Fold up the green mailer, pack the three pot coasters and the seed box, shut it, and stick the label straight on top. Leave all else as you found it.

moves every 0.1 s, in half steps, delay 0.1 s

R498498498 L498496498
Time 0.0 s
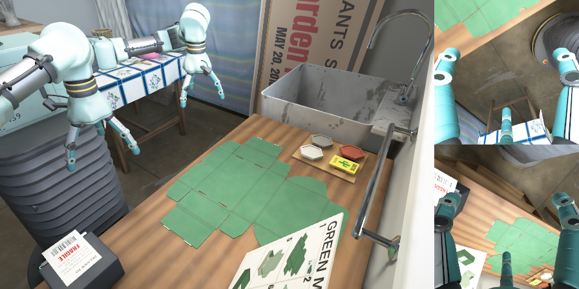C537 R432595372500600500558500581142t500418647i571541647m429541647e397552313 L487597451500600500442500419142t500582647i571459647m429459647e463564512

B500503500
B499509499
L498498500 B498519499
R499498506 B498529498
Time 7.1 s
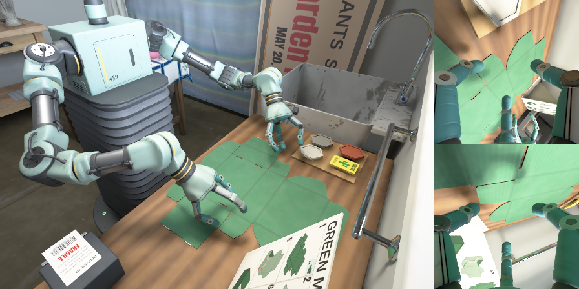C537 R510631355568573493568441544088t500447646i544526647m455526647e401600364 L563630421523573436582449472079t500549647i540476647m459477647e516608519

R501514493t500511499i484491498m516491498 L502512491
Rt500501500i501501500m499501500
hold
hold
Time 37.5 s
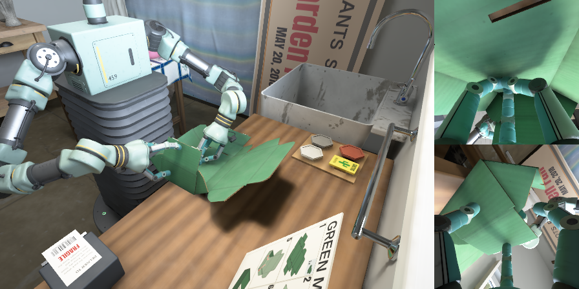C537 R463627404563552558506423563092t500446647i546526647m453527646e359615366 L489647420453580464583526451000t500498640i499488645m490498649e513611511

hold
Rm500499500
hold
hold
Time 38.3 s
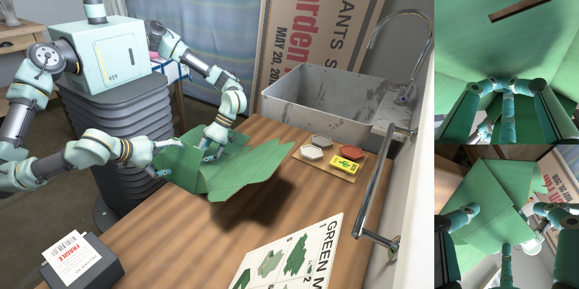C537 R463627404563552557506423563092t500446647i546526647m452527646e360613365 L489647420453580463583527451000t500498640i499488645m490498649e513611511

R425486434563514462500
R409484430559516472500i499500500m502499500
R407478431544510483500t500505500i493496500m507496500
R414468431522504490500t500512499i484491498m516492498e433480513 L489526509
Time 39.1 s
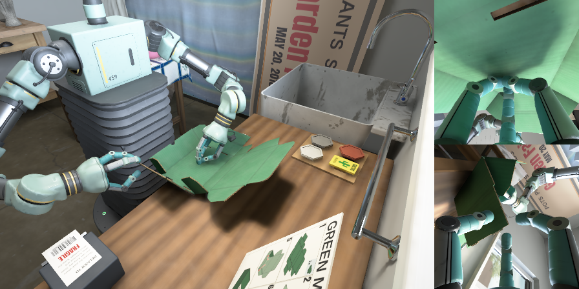C537 R443619385574518565491407536037t500469643i521512641m479512641e335614373 L489647421453581464583527452000t500499641i500489645m490499649e514610511

R505438461441476506500t500484504i520512506m480511506 L512430516507492498500t500502502i497509496m513503493
R522446482441474506500t500498501i505503501m495503501 L520418523511488496500t500507503i503506499m506499496
R545458510444470509500i502501500m499501500 L527414527512484495500t500513504i510501501m498495498
R564470530445468510500t500504500i498498500m503499500 L530414529515484495500t500510504i507502501m500496498
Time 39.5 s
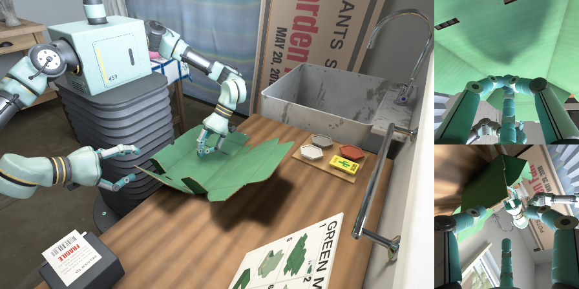C537 R443611378565540565487421560070t500457647i537521647m463521647e340601363 L490639423455582466585528455000t500501643i501490646m489499648e516606512

R581480550445468510500t500508499i490494498m510494498 L533418532515482495500t500512503i510498501m496494499
R590484561445468510500t500503500i497498500m503498500 L536422532515482495500t500505501i506501500m498496500
R593488569445466510500t500506499i493497499m506496499 L540432536515482495500t500508500i509499500m494495500
R594492572445466510500t500514496i484491495m516491495 L548444540515484495500t500503500i505500500m497497500
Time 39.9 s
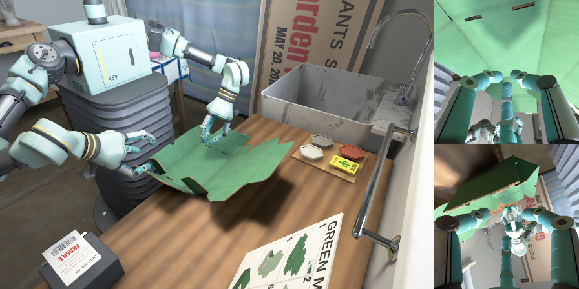C537 R454608384550563560478442579057t500463646i531518646m469518646e357597357 L496626427461587469590529467014t500515647i512492646m487493647e520597513

R591500572447468512500t500504499i495497499m505497499 L558460546514486494500t500506500i507497500m494496500
R584512571447470512500t500511497i486492495m514492495 L567476551514486494500i504498500m496498500
R575528566453474514500t500498502i502501502m498501502 L574488555512486492500t500506500i506497500m495497500
R566544564460478515500t500499502i504502503m496502503 L578498556512488492500i503498500
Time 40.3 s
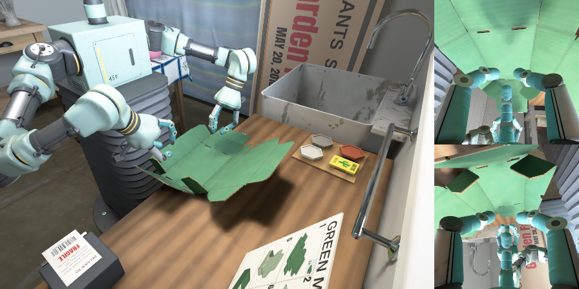C537 R468609394536580548467463587031t500474644i519511643m481511643e380590355 L504620434466590473593528476027t500521647i518489646m482489646e523589517

R556560560464484516500t500497502i503502503m497502503 L580504555512488492500t500505500i505497500m495497500
R549574557467486516500t500505499i493496498m507496498 L581510550512488492500
R541582553468488517500t500502500i498499500m502499500 L579528541511490494500t500504500i504498500m496498500
R537590549470488516500t500510497i488493495m512493495 L578548526508492494500t500503500i503498500m497498500
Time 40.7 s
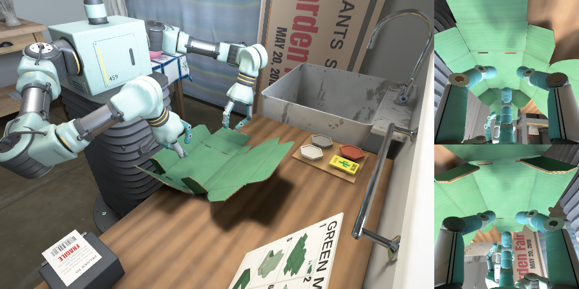C537 R475617401526590536462475589035t500472646i521512645m479512645e397587358 L515621441470592476595526483037t500526647i523487646m477487646e525584523

R531600541475490513500t500500501i504502502m496502502 L577576507
R523612531481492510500t500504499i495497499m505497499 L573596490t500502500e490540469
R514610520t500496502i507504503m493504503 L563598481501498499500
R504600511i505503502 L548586479
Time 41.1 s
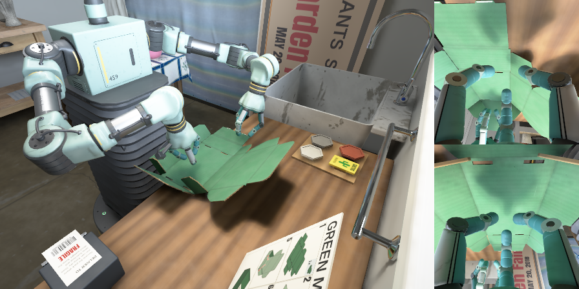C537 R481634408516596524458485589024t500477645i516509644m483509644e408589363 L529632443473594478596525487043t500530647i526485646m474485647e525586524

R500578506 L530558487
R497560503
R496538502
L500502500
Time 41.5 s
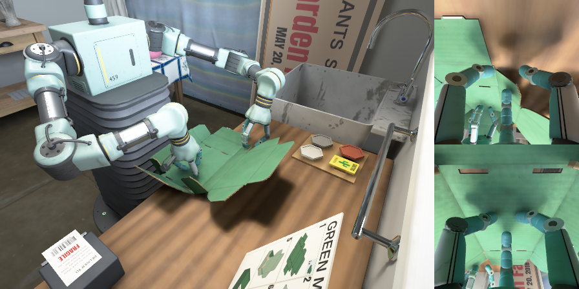C537 R482645409516596522457486589034t500475646i521513646m478512646e409596366 L534642441473594478596525487044t500530647i526485646m474485647e523590519

hold
Rt500501500i498498500m504498499
Rt500506498i492494497m510494496
Rt500510497i486490494m516491492
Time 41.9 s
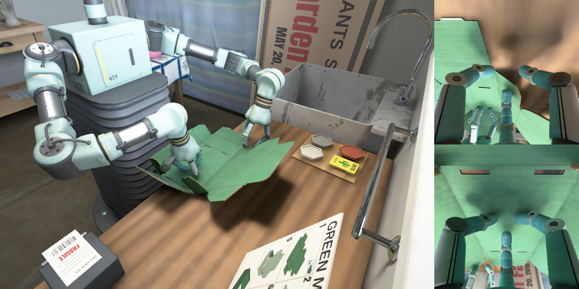C537 R482645408517596521457488589032t500477645i520514645m479512646e409596366 L534642441473594478596524488044t500530647i526485646m474485647e523591519

Rt500510497i487490494m515492493
Rt500505500i493495497m506497497 Lm499500500
Rt500486507i513507506m486508507
R493510507t500481508m484509507 L482498490
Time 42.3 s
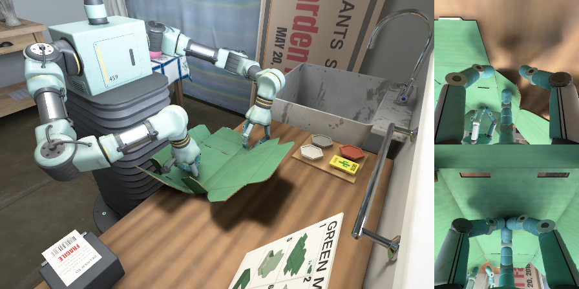C537 R482647408517596521457488589003t500489640i508504640m493504640e409597366 L534642441473594478596524488044t500530647i526485646m474485646e523591519

R495514506t500478509 L469502478
Rt500478508i512507505 L469504475
Rt500477508i513508506
R500500497500500500500t500475508i514508506 L510498506
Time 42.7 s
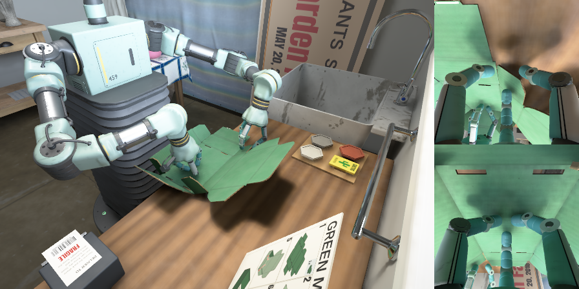C537 R481646409517596522457487589023t500483642i514508643m478512646e409597366 L531642439474594478596524488044t500530647i526485646m474485646e523592518

Rt500474508i515509506 L515496513
Rt500473507i516509505
Rt500477505i514508504
hold
